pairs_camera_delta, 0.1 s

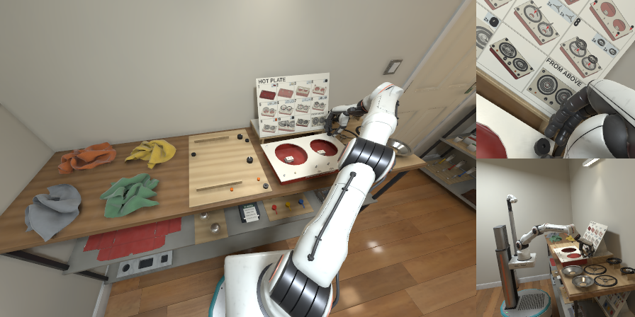R 531 -154 899, 0 71 71, -22 -69 69, 25, tips 22 43 176, 33 90 178, 9 89 178, -14 57 94, -30 56 84. Base. Head -5 45. Camera 622, 0 -70 -71

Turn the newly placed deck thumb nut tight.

position x=-29 y=+4 z=-6 rotation rx=+0.1 ry=+0.3 rz=-0.2 grip=+1 thumb thumb_x=+0 thumb_y=+0 thumb_z=+0 index index_x=+0 index_y=+0 index_z=+0 middle middle_x=+0 middle_y=+0 middle_z=+0 ring ring_x=+0 ring_y=+0 ring_z=+0 little little_x=+0 little_y=+0 little_z=+0 | base forward=+0 left=+0 turn_left=+0.0 | head pan=+0.0 tilt=-0.2
